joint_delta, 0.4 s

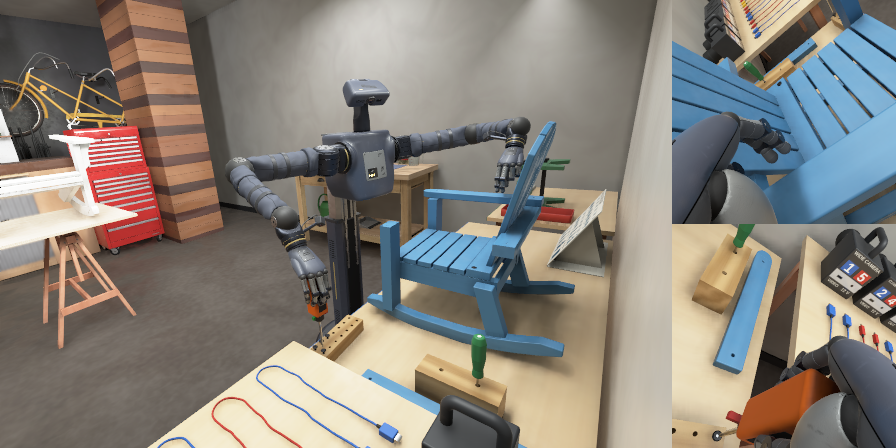R joints 78 100 -98 100 86 -34 4, 426 -566 225, -1 1 -100, 100 -5 -1, 37, tips 18 20 124, 21 71 126, 4 73 125, -13 67 123, -28 67 109. L joints 100 49 -92 86 121 -68 -45, 564 182 398, 1 0 -100, -20 98 0, 74, tips 15 -2 124, 24 -91 126, 6 -91 125, -10 -40 66, -21 -39 60. Torso joints 721. Base. Camera 1070 -1007 664, -74 60 -30, 65 76 -7

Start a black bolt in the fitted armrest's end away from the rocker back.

R492497497509467506528485t500531490i500484496m500485495r501499500l500500500 L500501500501500500500499t500500500i500500500m500500500r500500500l500500500 B500500500
